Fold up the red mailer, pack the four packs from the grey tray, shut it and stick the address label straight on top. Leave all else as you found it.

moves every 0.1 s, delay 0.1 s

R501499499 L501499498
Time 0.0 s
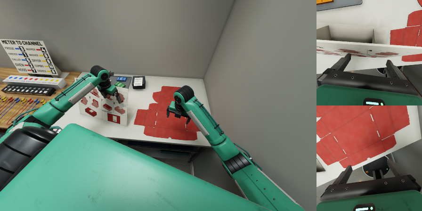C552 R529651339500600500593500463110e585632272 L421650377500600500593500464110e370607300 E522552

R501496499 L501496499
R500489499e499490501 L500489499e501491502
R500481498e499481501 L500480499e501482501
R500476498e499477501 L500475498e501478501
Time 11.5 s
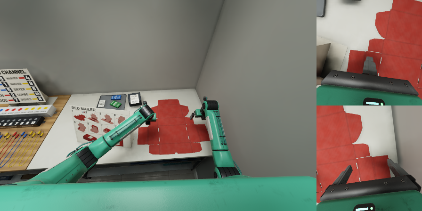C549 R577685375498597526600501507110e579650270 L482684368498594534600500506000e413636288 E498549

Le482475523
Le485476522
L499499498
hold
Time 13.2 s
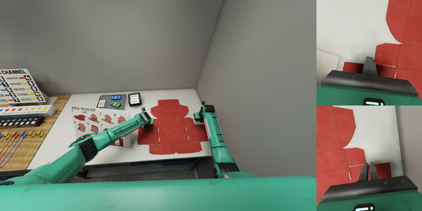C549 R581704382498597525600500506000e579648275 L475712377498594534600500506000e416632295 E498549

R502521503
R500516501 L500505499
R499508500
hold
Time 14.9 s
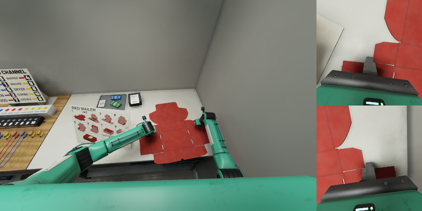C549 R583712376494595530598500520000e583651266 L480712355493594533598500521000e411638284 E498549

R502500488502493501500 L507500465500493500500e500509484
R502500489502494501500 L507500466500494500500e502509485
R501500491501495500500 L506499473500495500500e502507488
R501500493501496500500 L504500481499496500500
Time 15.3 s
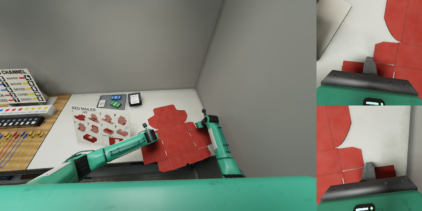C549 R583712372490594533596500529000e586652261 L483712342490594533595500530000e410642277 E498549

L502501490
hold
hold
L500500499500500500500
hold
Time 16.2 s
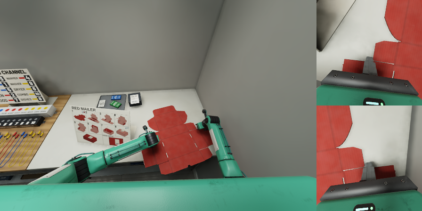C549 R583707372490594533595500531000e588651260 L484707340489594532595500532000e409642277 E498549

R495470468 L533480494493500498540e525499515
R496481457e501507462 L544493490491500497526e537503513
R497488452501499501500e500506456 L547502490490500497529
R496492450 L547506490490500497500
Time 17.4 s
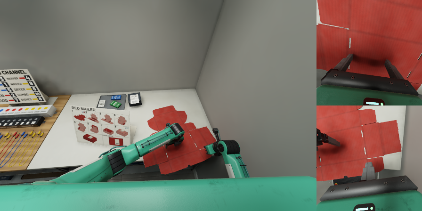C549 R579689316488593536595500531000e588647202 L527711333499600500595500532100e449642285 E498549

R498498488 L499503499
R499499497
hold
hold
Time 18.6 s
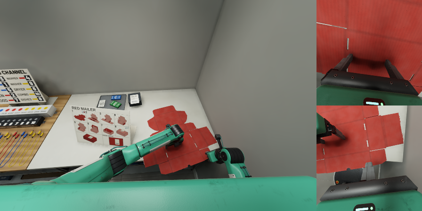C549 R579688311488593536595500531000e588646199 L527713333500600500595500532100e449642285 E498549

hold
L499501499
L499502499
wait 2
R497517487503500501500 L499506499
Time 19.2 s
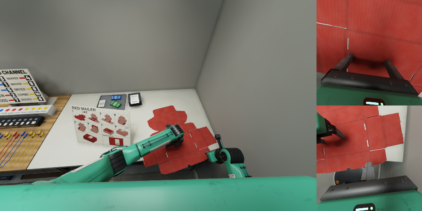C549 R579688311488593536595500531000e588646199 L527713333499600500595500532100e450642285 E498549

R494534475506500502500 L499509499
R493541469508500502500 L499510499
R494541472508500502500
R495542482505500501500
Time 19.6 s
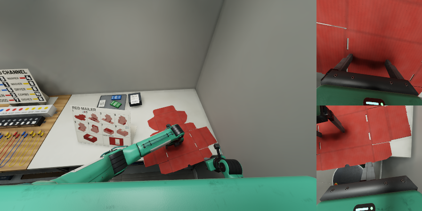C549 R577703302486589544595500531000e585640185 L528713334499600501595500532100e451642286 E498549

R495541493503500501500e492500497
R494529509e492509511
R493514519e493513518
R494497516e495509512
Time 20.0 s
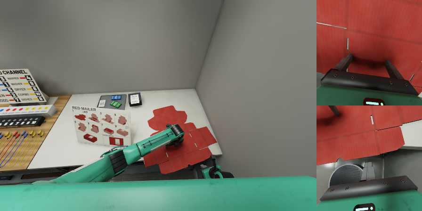C549 R574717302484587547595500531000e581643189 L528713334499600500595500532100e451642286 E498549

R497484508500500500500e498502502
R498479505
R497479508
R496480512
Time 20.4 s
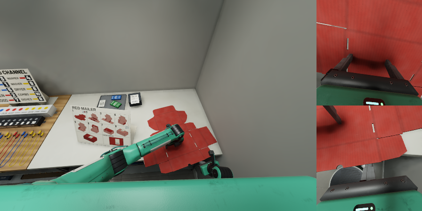C549 R573712305485587547595500531000e581643189 L527713334499600500595500532100e451642286 E498549

R494481516
R493482519 L498510498499501499500
R492484520
R492486522
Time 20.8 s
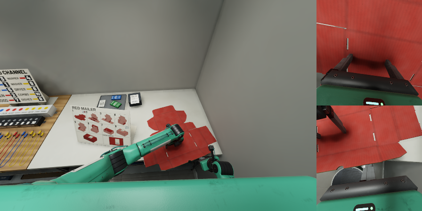C549 R571705311484587547595500531000e580646194 L527713334499600500594500533100e451642286 E498549

R492489523
R492492525
R491496526
R491500525e492510523
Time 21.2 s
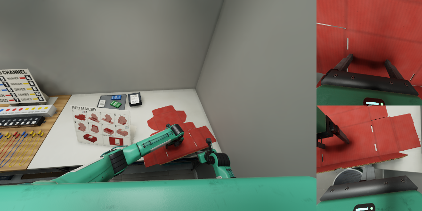C549 R568701319484587547595500531000e579649201 L527713334500600500594500533100e451642286 E498549

R492504522e491508521
R494507518
R495508514
R497506508
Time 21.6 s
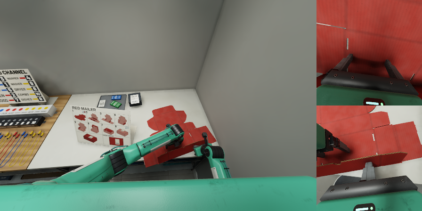C549 R565703328484587547595500531000e576653210 L528713334500600500594500533100e451642286 E498549

R499499502
R501480495
R502462494500500500511
R503459504496500499500
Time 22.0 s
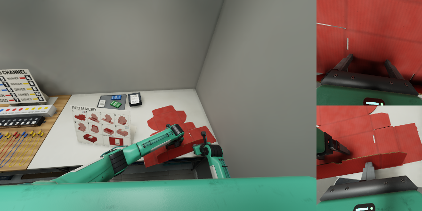C549 R565698328484587547595500531000e577652209 L528713334500600500595500533100e451642285 E498549

R503468519492500499527
R502481535488500498500 L498510498
R501491543486499498516e502509573
R501495546486499498500e499503575
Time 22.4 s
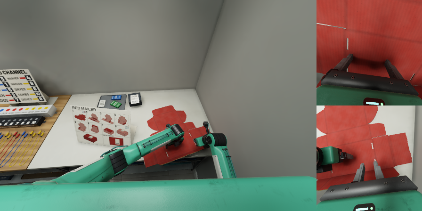C549 R566687339486592535595502531038e579656233 L528713334500600500595500533100e451642286 E498549

R501496546486499498516
R502496545486500497500
R502497545486500497515
R502503544486500498500
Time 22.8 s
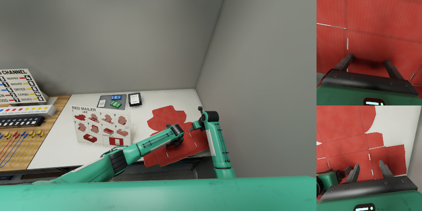C549 R567686356489598517595505532060e579654256 L528713334500600500595500533100e451642285 E498549

R503511541487500498504
R503526529491499499500
R504538517496500499500
R504544508499500500500
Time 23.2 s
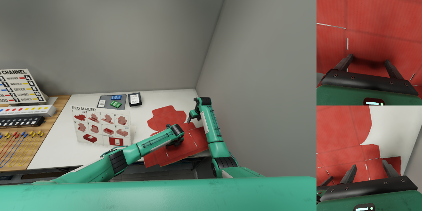C549 R568692373491600498595509531080e578646281 L528713333500600500595500533100e451642285 E498549

R504543502
R502535500501500500500
R500524499
R499512499
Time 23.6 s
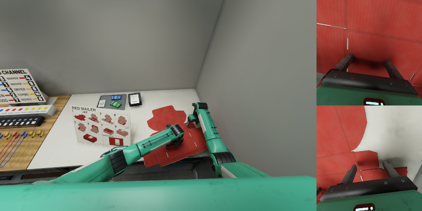C549 R570710375491600497595509531080e576644285 L528713333500600500595500533100e450642285 E498549

hold
hold
R495501499
R492500500500499500500
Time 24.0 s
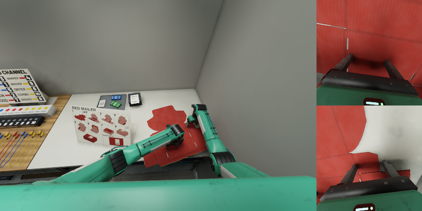C549 R570712376492600497595508531080e576644285 L528713334500600500595500533100e451642285 E498549

R492500500
R495499499
R497496499
R499492499
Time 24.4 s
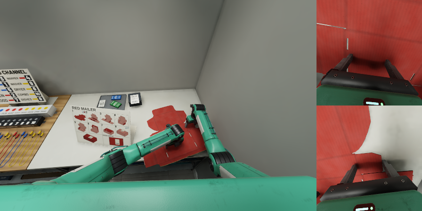C549 R567712375492600497594508532080e575645285 L528713333500600500595500533100e451642285 E498549

R498488499
R496485498
R494483497
R491482497
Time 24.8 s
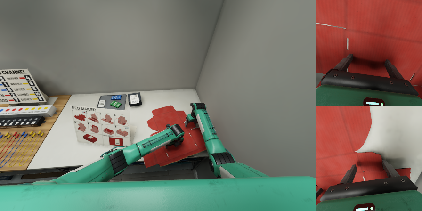C549 R566707375492600497594508532081e575645283 L528713333500600500595500533100e451642285 E498549

R488482496
R488483496499500502500
R501489500498500506500
R517496506497500509500
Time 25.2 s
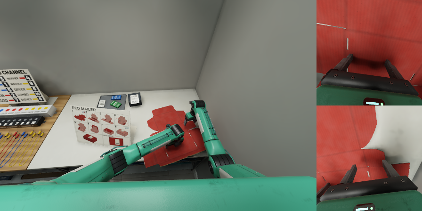C549 R563700374490599497594510532080e575645283 L528713334500600500595500533100e451642285 E498549

R521506507496500512500
R515515505495500515500
R506518502495500516500
R499515499496500514500
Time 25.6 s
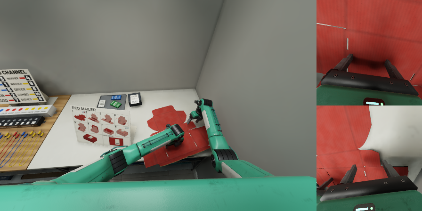C549 R569703376474596491591527531080e578642289 L528713333500600500595500533100e450642285 E498549

R490506496498500509500
R483497494499500503484
R484494494501500495500
R484495494503500489471
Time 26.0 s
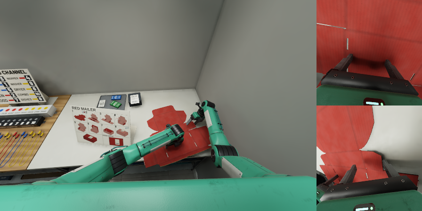C549 R566705375463592487587539529070e577641290 L527713333500600500595500533100e450642285 E498549

R484496494504500486500
R483494494505500485495
R481493494505500485500
R477493492505500486500e483509487
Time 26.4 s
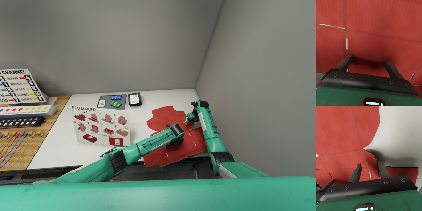C549 R560702373483598494593518532049e573646282 L528713333500600500595500533100e451642285 E498549

R474498491504500488500
R472504491503500490500
R475511492
R478516493
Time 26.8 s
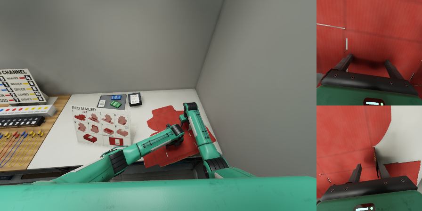C549 R549703369500600500595500532049e566649278 L528713334500600500595500533100e451642285 E498549

R483519494500500500500
R487520495
R492515497
R496507498
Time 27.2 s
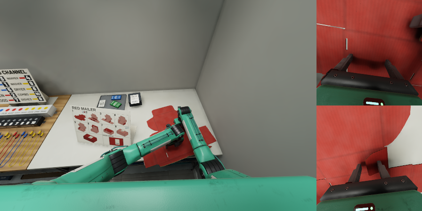C549 R543711367500600500595500532049e563649277 L528713334500600500595500533100e451642285 E498549

R498503499
R500501499499500500500
R505489501496500499500
R513476504493500498497
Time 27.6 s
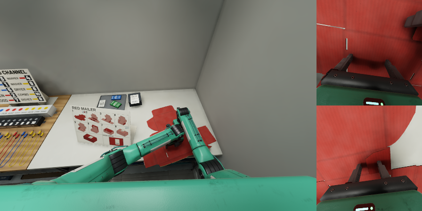C549 R542711367501600499595499532048e563649278 L528713334500600500595500533100e451642285 E498549

R524473508491500498500
R531481510489500497484
R532491511489500497500
R531499510491500497483
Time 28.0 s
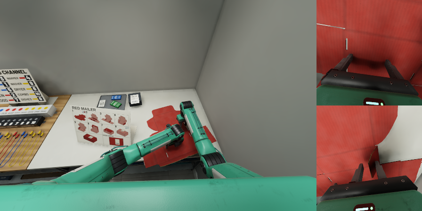C549 R553702371505599485595500532030e567643289 L528713334500600500595500533100e451642285 E498549

R520501505493500498500
R507498501495500498500
R501498499
hold
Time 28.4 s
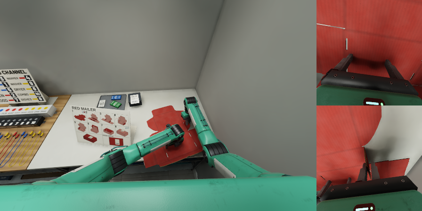C549 R560702373508597475595500532012e568639294 L528713333500600500595500533100e451642285 E498549

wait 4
R500500500
hold
hold
R500500500500500500496
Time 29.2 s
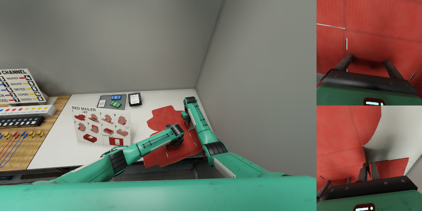C549 R560702373508597476595500532012e569639294 L528713333500600500595500533100e451642285 E498549

hold
R500500500500500500497
hold
R503499501501501499500
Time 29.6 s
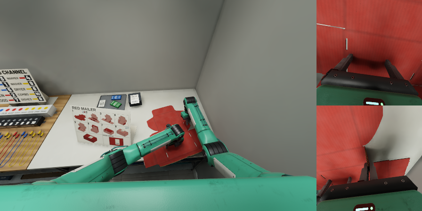C549 R560702373507597475594501533004e569639295 L528713334500600500595500533100e451642285 E498549

R504499500504501500500
R504497498509500501500
R505496496514500503500
R505495494517501504500
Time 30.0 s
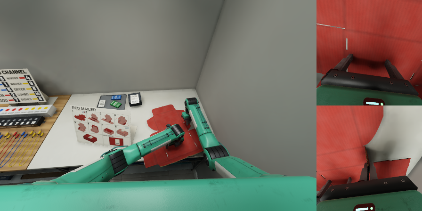C549 R560701371503599485594502533004e571644287 L528713333500600500595500532100e451642285 E498549

R505495493518501504500
R505495493519501504504
R505495493519500504500
R505495493519500504500
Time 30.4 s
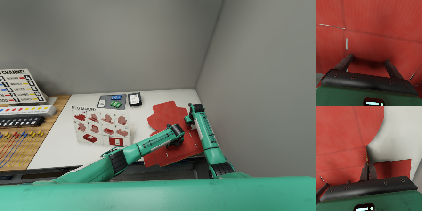C549 R561700368495599512595501532003e575651269 L528713333500600500595500531100e451642285 E498549

R504495492518500505500
R505496491517500505500
R506497487511500502500
R507499483504500500500
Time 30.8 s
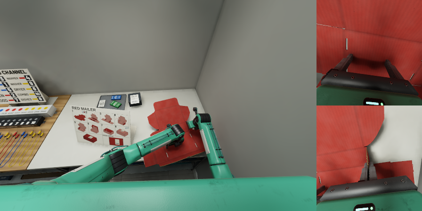C549 R563699364488593533595501532003e577655253 L528713333500600500595500530100e451642285 E498549

R506502481
R505505478
R505510477
R505515477
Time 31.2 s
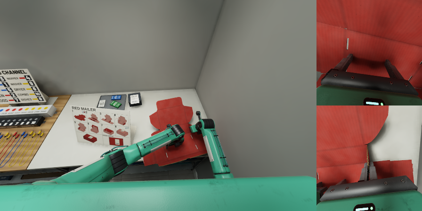C549 R566699358488592536595500531004e579656247 L528713333500600500595500530100e451642285 E498549

R505518480
R504521483
R503522487
R502522490
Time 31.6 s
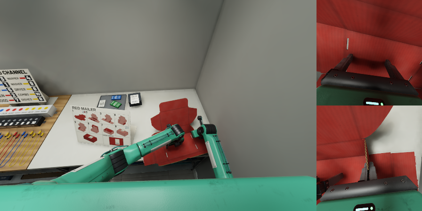C549 R568705352487593536595501532004e581656240 L528713334500600500595500530100e451642286 E498549

R501522493
R500522496
R500523498e494502502
R499519500498500498504
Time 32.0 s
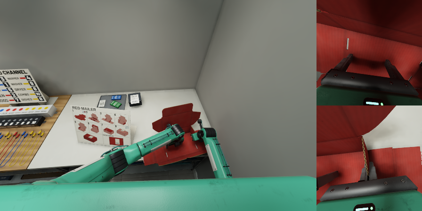C549 R569711350487593535595501532003e580656239 L528713334500600500595500531100e451642286 E498549

hold
R499511500
hold
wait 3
R499513500499500499490 L493489500
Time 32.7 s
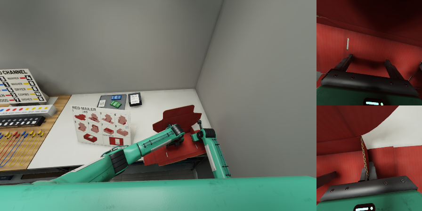C549 R569712350487593535595501532003e580656239 L528713334500600500595500531099e451642287 E498549

R499515500 L488471501501498499497
L476469499505498498500
L462483494507499498496e451507490
L454495490508500499500e445507485
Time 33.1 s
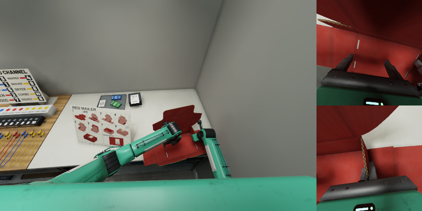C549 R569712350487593535595501532003e580656239 L518703333501600506594497533092e437644284 E498549

L452500490508500499497e446505481
L452502490508500498500e446503478
L452502490509501498497e446499477
L452502490509501499500e448496476
